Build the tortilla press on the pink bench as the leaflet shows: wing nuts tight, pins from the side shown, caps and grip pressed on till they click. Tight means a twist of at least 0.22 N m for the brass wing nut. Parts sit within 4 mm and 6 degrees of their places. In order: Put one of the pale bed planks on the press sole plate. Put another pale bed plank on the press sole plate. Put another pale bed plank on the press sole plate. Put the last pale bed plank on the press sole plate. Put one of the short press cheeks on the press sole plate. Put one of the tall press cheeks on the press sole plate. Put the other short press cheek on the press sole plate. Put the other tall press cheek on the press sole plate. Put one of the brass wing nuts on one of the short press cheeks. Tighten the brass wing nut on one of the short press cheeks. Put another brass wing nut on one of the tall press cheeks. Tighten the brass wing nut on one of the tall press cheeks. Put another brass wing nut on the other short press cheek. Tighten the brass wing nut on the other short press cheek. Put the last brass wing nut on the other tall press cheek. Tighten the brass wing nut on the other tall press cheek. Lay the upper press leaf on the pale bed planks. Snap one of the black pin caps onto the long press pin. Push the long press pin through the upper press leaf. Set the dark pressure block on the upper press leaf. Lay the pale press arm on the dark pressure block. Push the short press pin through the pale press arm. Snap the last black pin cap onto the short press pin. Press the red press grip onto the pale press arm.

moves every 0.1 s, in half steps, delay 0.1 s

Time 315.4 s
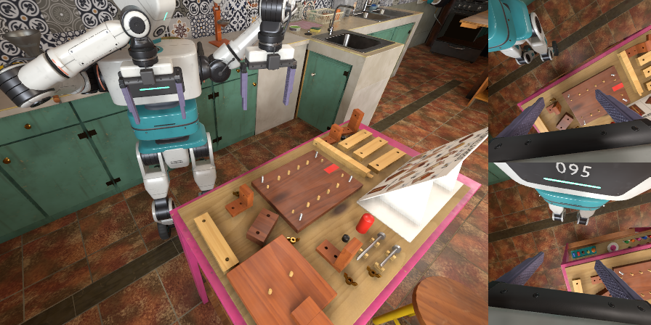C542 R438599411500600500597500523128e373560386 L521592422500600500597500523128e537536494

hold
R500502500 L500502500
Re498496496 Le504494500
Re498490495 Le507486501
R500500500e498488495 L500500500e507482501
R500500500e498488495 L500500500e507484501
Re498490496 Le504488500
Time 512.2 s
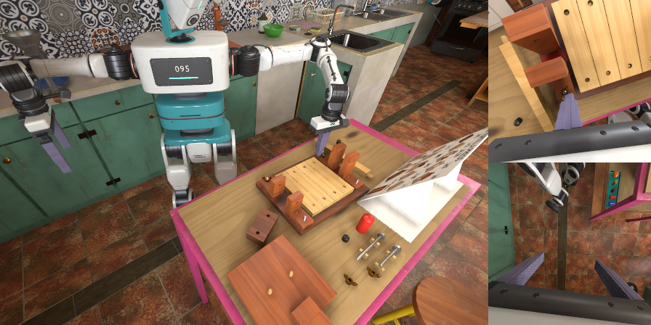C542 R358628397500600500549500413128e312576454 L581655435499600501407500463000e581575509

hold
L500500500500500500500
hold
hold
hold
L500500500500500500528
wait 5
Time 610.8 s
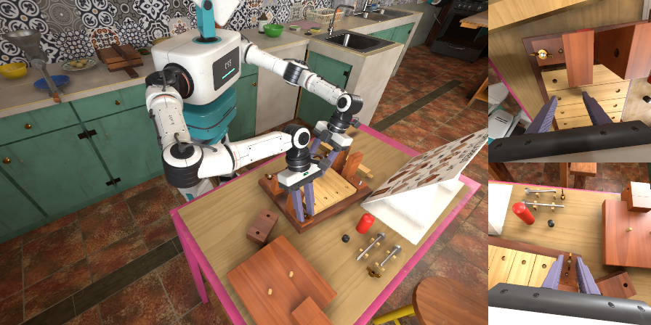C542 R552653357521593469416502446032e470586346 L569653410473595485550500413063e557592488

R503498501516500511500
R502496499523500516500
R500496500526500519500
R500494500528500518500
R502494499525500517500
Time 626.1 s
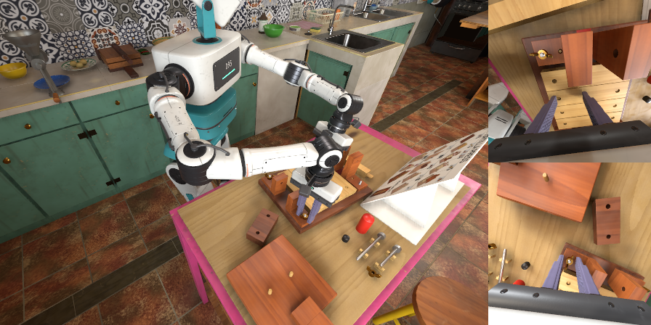C542 R551654358500600500430500571030e477587349 L570653410473595485550500413063e557592488

R499480498500494500500
R499488498500462500500
R502496499499426503500
R502500499499410503500
R502502499500410500500
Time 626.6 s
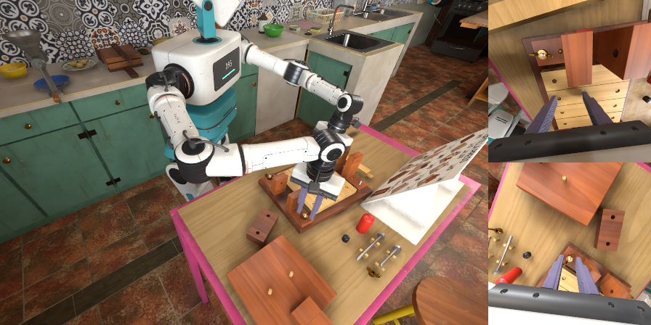C542 R551650358500600500412500548030e477585349 L570653410473595485550500413063e557592488

R500502500500410500500
R500500500500408500500
R500500500500408500500
R500500500500410500500
R500500500502410499500
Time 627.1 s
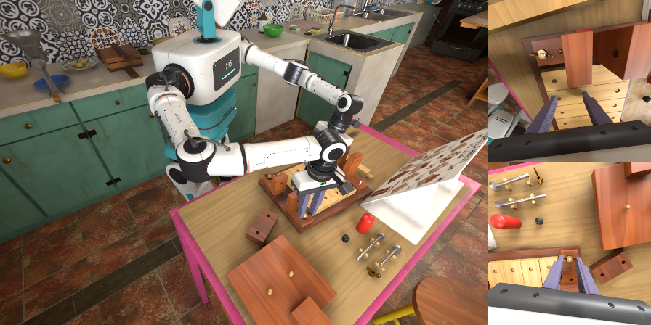C542 R551650358499600500407499464030e477585349 L570653410473595485550500413063e557592488

R502500499502408499500
R502500499500408500500
R501500502500408500500
R500500500500408500500
R500500500500410500500
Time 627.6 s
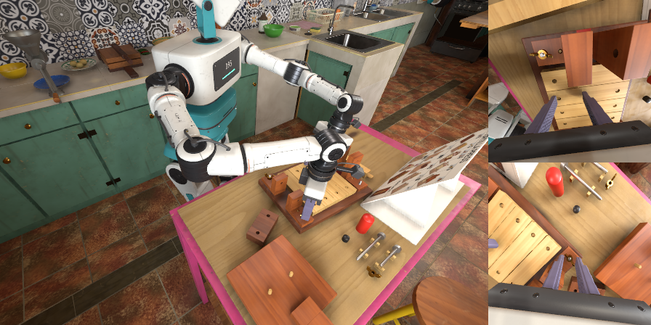C542 R552650358499600500468500405030e477584349 L570653410473595485550500413063e557592488

R500500500500410500500
R502502499500416500500
R502504499500448500500
R500508500500482500500
R500514500
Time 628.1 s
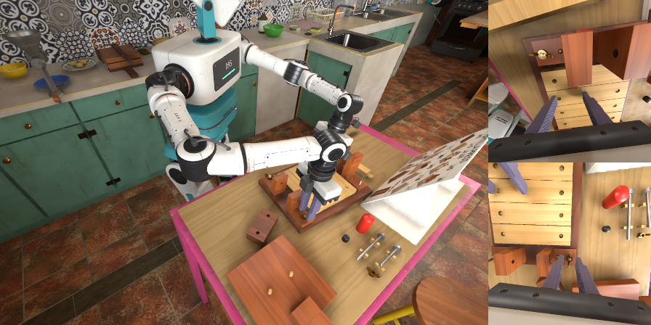C542 R552650358499600500540500408030e477584349 L570653410473595485550500413063e557592488

R500518500
R500518500
R500516500
R500510500
R500504500500500500470
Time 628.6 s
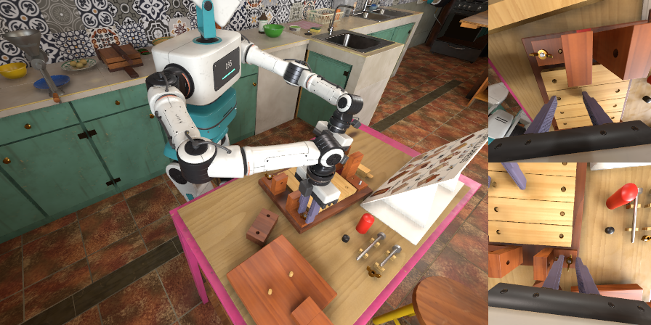C542 R552654358499600500541500409030e477586349 L570653410473595485550500413063e557592488

hold
hold
hold
hold
hold
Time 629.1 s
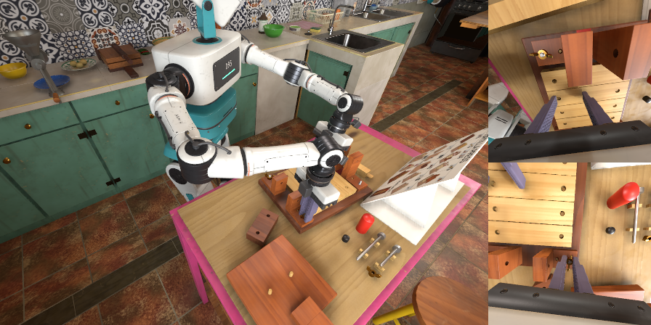C542 R552655358499600500541500409016e477586349 L570653410473595485550500413063e557592488

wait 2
R500500500500516500500
R500500500500532500500
R500500500500542500500e495494498
R500500500500546500500
R500500500500550500500
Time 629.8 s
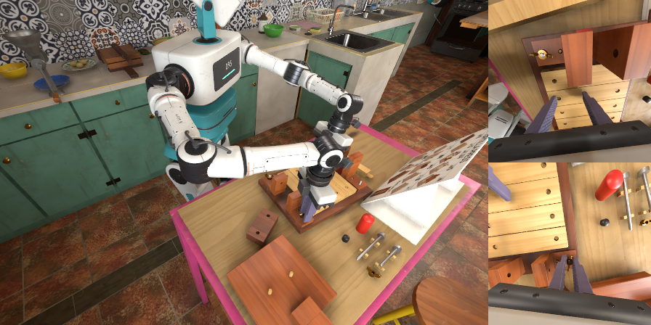C542 R552655358500600500517500402016e477586349 L570653410473595485550500413063e557592488

R500500500500550500500
R500500500500550500500
R500500500500550500500
R500500500500550500500
R500500500500550500500
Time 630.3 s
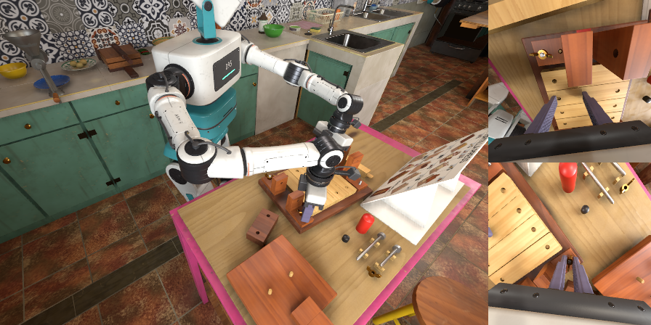C542 R552655358499600500470500405016e477586349 L570653410473595485550500413063e557592488

R500500500500550500500
R500500500500550500500
R500500500500550500500
R500500500500550500500
R500500500500548500500
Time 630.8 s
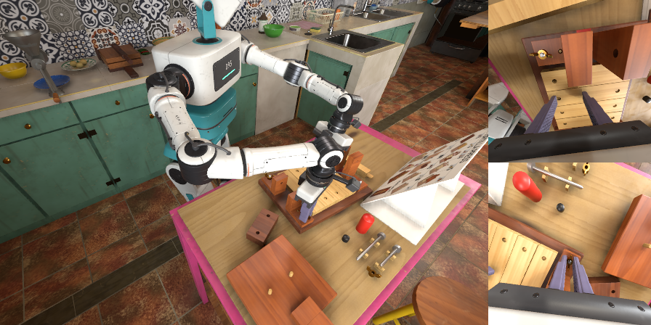C542 R552655358500600500429500429016e477587349 L570653410473595485550500413063e557592488

R500500500500548500500
R500500500500550500500
R500500500500550500500
R500500500500550500500
R500500500500550500500
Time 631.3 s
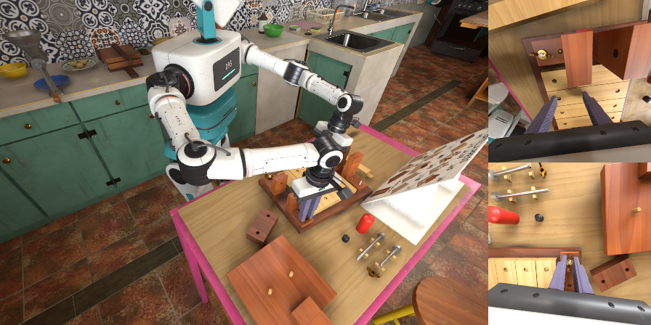C542 R551655358500600500405500470016e477587349 L570653410473595485550500413063e557592488

R500500500500550500500
R501500502500550500500
R501500502500550500500
R501500502500550500500
R503500501500550500500
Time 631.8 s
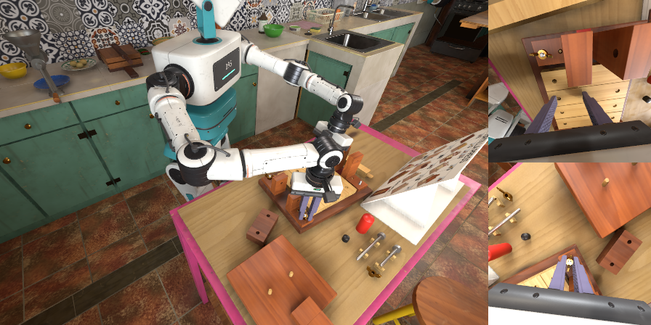C542 R551655358500600500402500517016e477588349 L570653410473595485550500413063e557592488

R503500501500550500500e500496500
R503500501500550500500
R502500499500550500500
R503500501500550500500
R503500501500546500500
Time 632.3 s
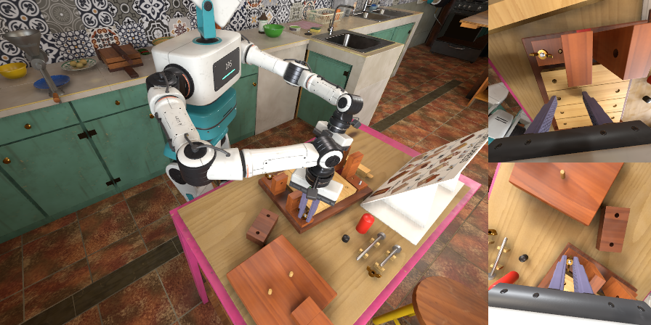C542 R551655358500600500421500561016e477588349 L570653410473595485550500413063e557592488

R503500501500528500500
hold
hold
R503500501500500500516
hold
hold
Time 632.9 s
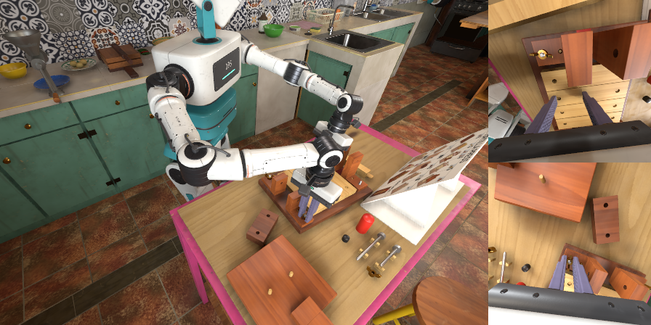C542 R551655358499600500433500574016e477588349 L570653410473595485550500413063e557592488

R502500499500498500500
hold
R499494498 L500506500
R500488500 L500512500
R500486500 L500516500
R502490499 L500518500
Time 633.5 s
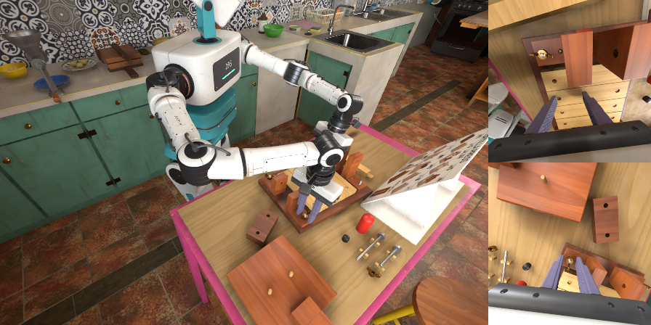C542 R551653358500600500432500574032e477588349 L570653410473595485550500413063e557592488

L500520500
hold
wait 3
R501504497
hold
hold
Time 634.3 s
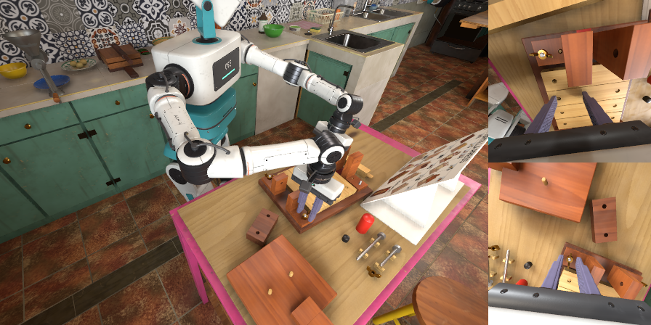C542 R551652358500600500432500574032e477587349 L570653410473595485550500413063e557592488

hold
R504502500
R509502500
R512502501
R512500503
R512500503
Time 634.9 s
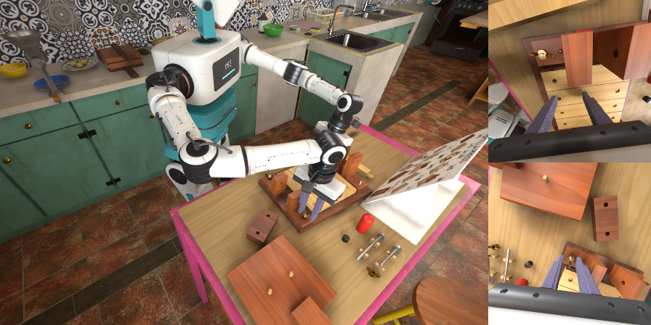C542 R553652358500600500432500574032e479587350 L570653410473595485550500413063e557592488

R512502503
R512502503
R514502502
R513502501
R513502499
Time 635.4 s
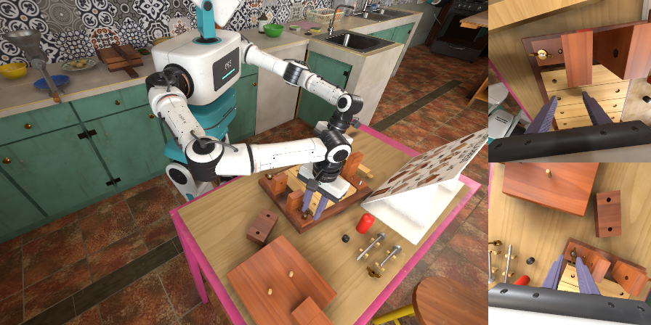C542 R556652360500600500432500574032e482587352 L570653410473595485550500413063e557592488

R511502495
R510502493
R511502491
R512502492
R513502490
